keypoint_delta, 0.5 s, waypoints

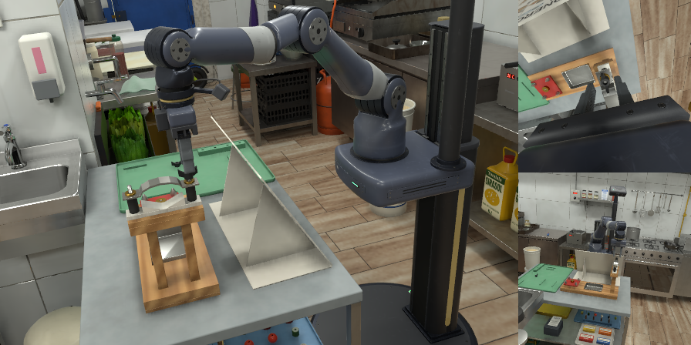R -175 390 879, 0 100 -1, 27 -1 -96, 37. Base. Camera 1556, -4 43 90, 100 8 0

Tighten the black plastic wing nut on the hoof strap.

R499521499501500501501500501 B500500500
